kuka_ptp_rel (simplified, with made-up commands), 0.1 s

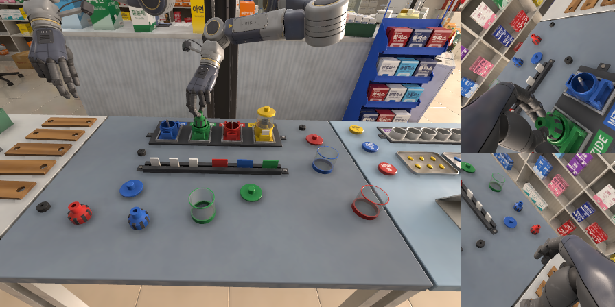R joints 98 97 -90 107 105 -52 -14, 415 -388 203, 0 0 -100, 95 33 0, 67, tips 15 6 125, 24 88 125, 6 88 125, -10 40 66, -21 39 60. L joints 8 85 -106 117 39 -79 93, 352 -59 101, 3 1 -100, -90 44 -2, 13, tips 15 -34 124, 23 -62 125, 6 -63 125, -10 -43 56, -22 -42 51. Torso joints 565. Base. Camera 982 36 445, -77 1 -64, 0 100 2

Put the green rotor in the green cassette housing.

R: PTP_REL {A1 -0.01, A2 0.12, A3 0.17, A4 -0.02, A5 0.14, A6 -0.13, A7 0.02}
R: GRIP(67.0)
L: PTP_REL {A1 -0.02, A2 -0.62, A3 -1.07, A4 -0.39, A5 -1.09, A6 0.56, A7 0.47}
L: GRIP(0.0)
SET_torso({t1 -1.2})
